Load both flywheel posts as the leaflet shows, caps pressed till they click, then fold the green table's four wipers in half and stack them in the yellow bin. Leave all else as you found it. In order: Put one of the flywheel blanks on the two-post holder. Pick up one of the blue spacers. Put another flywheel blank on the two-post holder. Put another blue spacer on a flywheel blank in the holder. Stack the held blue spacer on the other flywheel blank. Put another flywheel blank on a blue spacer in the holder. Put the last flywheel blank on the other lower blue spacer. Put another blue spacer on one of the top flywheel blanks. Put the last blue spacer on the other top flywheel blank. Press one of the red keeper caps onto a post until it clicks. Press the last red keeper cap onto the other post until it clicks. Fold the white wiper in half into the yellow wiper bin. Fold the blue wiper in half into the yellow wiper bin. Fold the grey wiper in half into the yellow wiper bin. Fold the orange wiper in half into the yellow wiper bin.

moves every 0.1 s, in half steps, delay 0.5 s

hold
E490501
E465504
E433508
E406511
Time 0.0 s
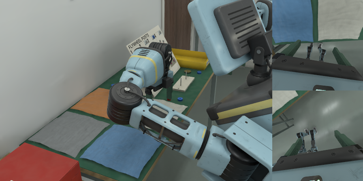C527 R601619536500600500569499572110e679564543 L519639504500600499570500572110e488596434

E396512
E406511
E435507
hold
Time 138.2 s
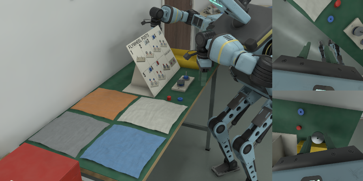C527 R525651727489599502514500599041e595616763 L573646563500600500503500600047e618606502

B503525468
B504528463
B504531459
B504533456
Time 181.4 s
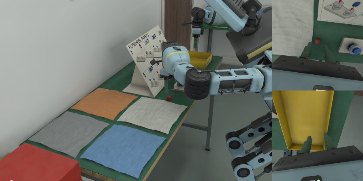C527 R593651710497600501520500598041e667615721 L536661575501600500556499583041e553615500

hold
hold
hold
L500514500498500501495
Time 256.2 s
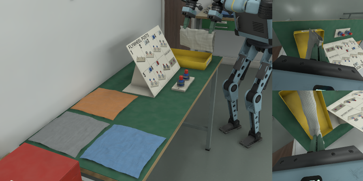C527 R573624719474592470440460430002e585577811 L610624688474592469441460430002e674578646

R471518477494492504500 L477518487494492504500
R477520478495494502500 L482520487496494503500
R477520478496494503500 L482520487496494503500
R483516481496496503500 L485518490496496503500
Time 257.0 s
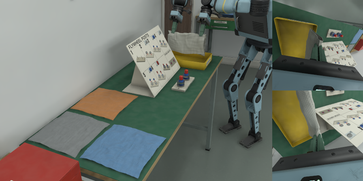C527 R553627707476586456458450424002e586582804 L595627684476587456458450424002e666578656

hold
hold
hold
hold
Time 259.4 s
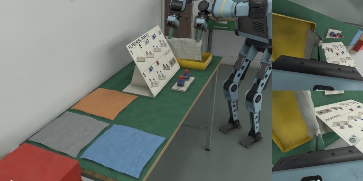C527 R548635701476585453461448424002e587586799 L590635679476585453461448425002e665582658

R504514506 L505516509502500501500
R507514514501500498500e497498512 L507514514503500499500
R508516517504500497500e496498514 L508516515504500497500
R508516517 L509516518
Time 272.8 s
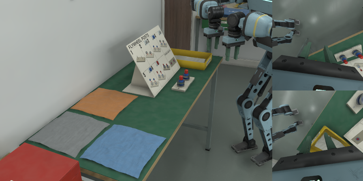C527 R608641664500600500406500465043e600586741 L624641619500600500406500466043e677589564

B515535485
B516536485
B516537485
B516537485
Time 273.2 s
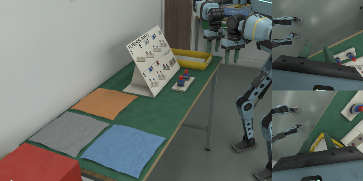C527 R606641653500600499405500470043e601586730 L620641607500600500405500470043e670589550

B516537485
B516538484
B516538484
B516538484
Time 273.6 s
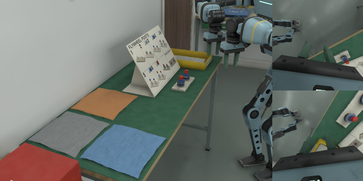C527 R603641641500600499403500474043e602586718 L615641595500600500403500474043e663589535

B517539484
B517539483
B517539483
B517540483
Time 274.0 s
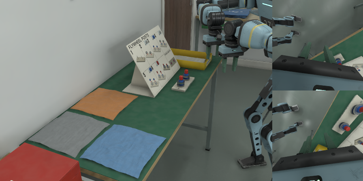C527 R599641628500600499402500479043e602586705 L610641581500600500402500479043e654589519

B517540484
B517540484
B517540483
B517541483
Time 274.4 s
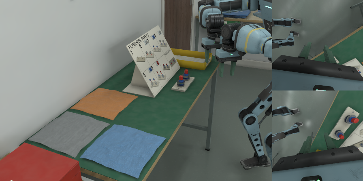C527 R595641615500600500401500484043e602586692 L603641568500600500401500484043e644589504

B517541483
B518541483
B518540483
B517540483
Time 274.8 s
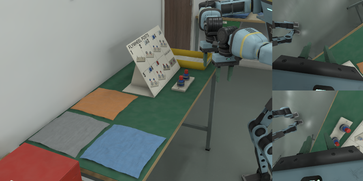C527 R590641602500600500401500489043e601586679 L595641555500600500401500489043e633589489

B517541483
B518541483
B518541483
B517540483
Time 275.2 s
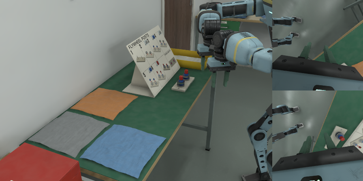C527 R584641589500600500400500494043e599586665 L587641541500600500400500494043e622589474

B517540483
B517540483
B517540483
B517540484
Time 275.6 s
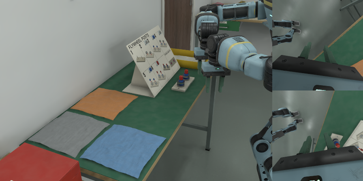C527 R578641576500600500400500499043e596586652 L578641529500600500400500500043e609589459

B517540484
B517539484
B517539483
B517539484
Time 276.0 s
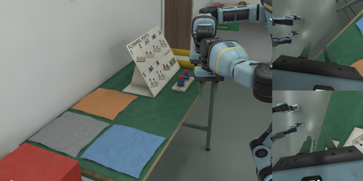C527 R571641565500600500400500505043e593586639 L568641517500600500400500505043e595589446

B516538484
B516538484
B516538484
B516537484
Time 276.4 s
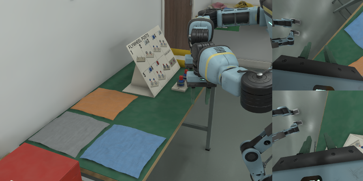C527 R563641553500600500400500510043e589586626 L558641505500600500400500510043e582589433

B516536485
B515536485
B515536485
B515536485
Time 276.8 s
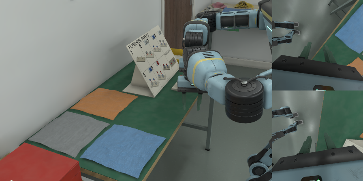C527 R555641542500600500401500515043e585586614 L548641495500600500401500515043e568589422

B515535486
B515534486
B514533486
B514533486
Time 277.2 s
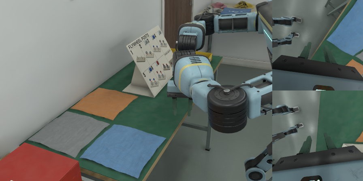C527 R547641533500600500402500519043e580586602 L537641486500600500402500520043e554589411

B514533486
B513532487
B513531487
B513530487
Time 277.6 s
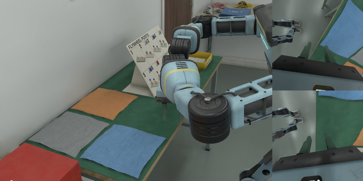C527 R540641524500600500403500523043e575586592 L528641478500600500403500523043e540589402

B513529488
B512529488
B512528488
B512527489
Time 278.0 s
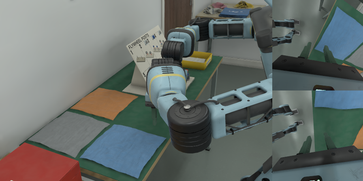C527 R531641515500600500404500528043e570586582 L517641469500600500404500528043e527589394

B511527489
B510526489
B510525490
B510524490
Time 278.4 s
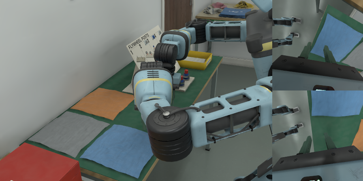C527 R523641508500600500405500531043e565586573 L508641463500600500405500532043e515589387

B510523490
B510522491
B509521491
B509521491
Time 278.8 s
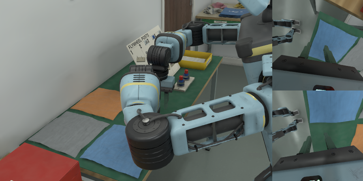C527 R517641502500600500406500535043e561586566 L500641458500600500406500535043e504589381

B508520492
B508519493
B507517493
B507516493
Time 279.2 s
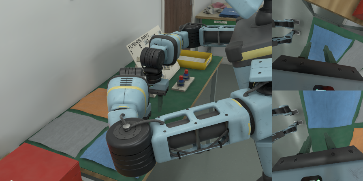C527 R511641498500600500407500537043e556586559 L493641454500600500407500537043e494589376

B506516493
B506515494
B506514494
B506513495
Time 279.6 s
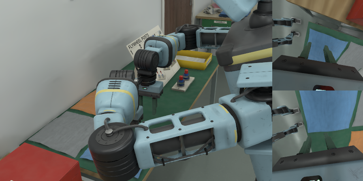C527 R505641493500600500408500540043e552586554 L486641449500600500408500540043e485589373

B505511495
B504510496
B504510496
B503509496
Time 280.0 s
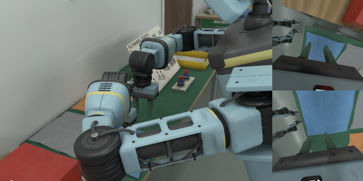C527 R501641490500600500409500541043e549586549 L481641446500600500409500542043e478589370

B503507497
B503506498
B502505498
B502504498
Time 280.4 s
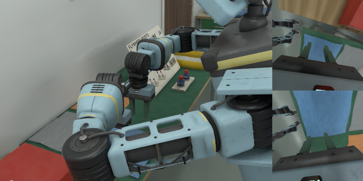C527 R498641488500600500410500543043e547586546 L477641445500600500410500543043e473589368

B501503498
B501503499
hold
hold
